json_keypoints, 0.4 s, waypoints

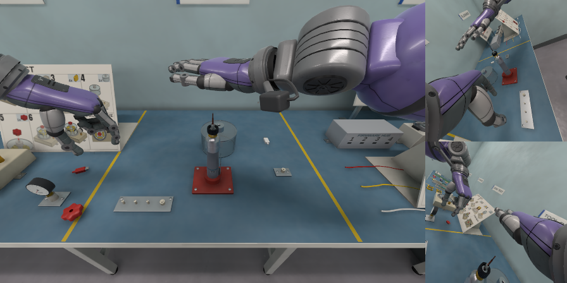R 514 20 251, 31 36 -88, 57 67 47, 30, tips 56 104 74, 27 143 96, 4 153 102, -18 145 97. L 450 236 203, 0 0 -100, -49 87 0, 32, tips 15 -14 124, 15 -79 126, 6 -44 74, -10 -40 65. Base. Head 0 40. Camera 202 0 419, 77 0 -64, 0 -100 0
{"right": {"points": [477.0, -22.8, 357.0, 500.0, 3.6, 239.6, 528.2, 37.1, 263.1], "thumb": [55.7, 103.6, 74.2], "index": [26.5, 143.2, 96.4], "middle": [4.5, 153.5, 101.8], "ring": [-17.7, 145.2, 97.4]}, "left": {"points": [450.3, 235.0, 322.8, 437.6, 258.2, 202.9, 463.1, 212.9, 202.7], "thumb": [14.7, -14.3, 124.4], "index": [15.0, -79.1, 125.6], "middle": [6.0, -43.5, 74.3], "ring": [-9.8, -40.1, 65.5]}, "base": [0.0, 0.0, 0.000], "head": [0.002, 0.699]}

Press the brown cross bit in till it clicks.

{"right": {"points": [429.7, -139.0, 419.9, 452.5, -112.5, 302.5, 480.6, -79.1, 325.9], "thumb": [55.6, 103.9, 74.5], "index": [26.5, 143.0, 97.3], "middle": [4.3, 153.6, 101.6], "ring": [-17.8, 144.4, 97.1]}, "left": {"points": [450.3, 234.6, 322.9, 437.6, 258.0, 203.0, 463.1, 212.6, 202.8], "thumb": [14.4, -14.6, 124.5], "index": [14.8, -79.2, 125.6], "middle": [6.0, -43.5, 74.4], "ring": [-9.8, -40.1, 65.6]}, "head": [0.000, 0.699]}
